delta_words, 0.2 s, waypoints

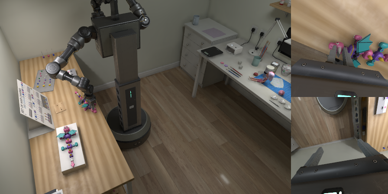R -459 882 2010, 0 100 0, -89 0 -46, 110. L -450 1255 1232, 0 100 0, -68 0 73, 20. Base. Camera 1299, 0 68 73, 100 0 0

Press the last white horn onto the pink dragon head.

R right 0 L right 0 tipaway 0 open 5 B500500500
